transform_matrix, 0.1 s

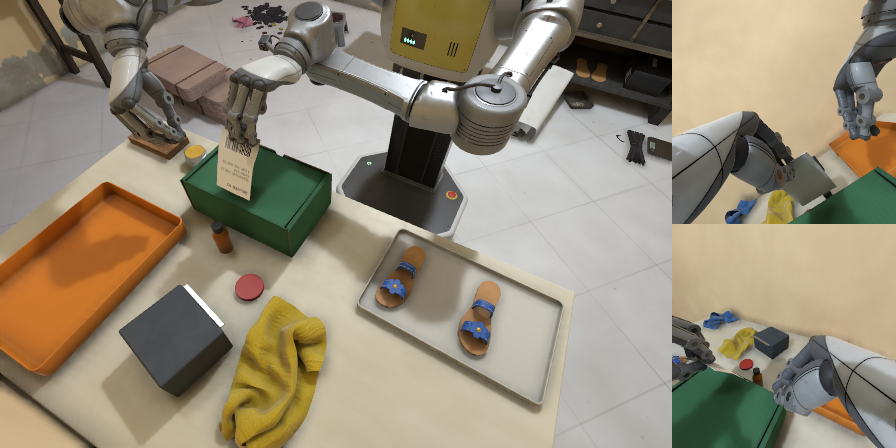R 724 -283 182, -9 52 -85, 99 17 0, 0, tips 18 44 134, 25 55 135, 6 54 135, -11 56 132. L 693 -155 212, 64 0 -76, -76 1 -64, 0, tips 17 -43 133, 25 -56 134, 6 -57 134, -12 -51 131. Base. Camera 1038 203 619, -52 -26 -81, -47 88 2
right matrix: -0.146 0.985 -0.092 0.724 0.835 0.172 0.522 -0.283 0.530 -0.001 -0.848 0.182; gripper: 0.000; thumb: 0.018 0.044 0.134; index: 0.025 0.055 0.135; middle: 0.006 0.054 0.135; ring: -0.011 0.056 0.132
left matrix: -0.007 -0.764 0.645 0.693 -1.000 0.006 -0.004 -0.155 -0.001 -0.645 -0.764 0.212; gripper: 0.000; thumb: 0.017 -0.043 0.133; index: 0.025 -0.056 0.134; middle: 0.006 -0.057 0.134; ring: -0.012 -0.051 0.131
base: 0.000 0.000 0.000

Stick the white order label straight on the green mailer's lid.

right matrix: -0.145 0.985 -0.090 0.724 0.835 0.171 0.522 -0.283 0.530 0.000 -0.848 0.182; thumb: 0.018 0.047 0.132; index: 0.024 0.052 0.134; middle: 0.006 0.053 0.134
left matrix: -0.008 -0.765 0.644 0.694 -1.000 0.007 -0.003 -0.155 -0.002 -0.644 -0.765 0.212; thumb: 0.013 -0.051 0.130; index: 0.024 -0.051 0.133; middle: 0.006 -0.052 0.132
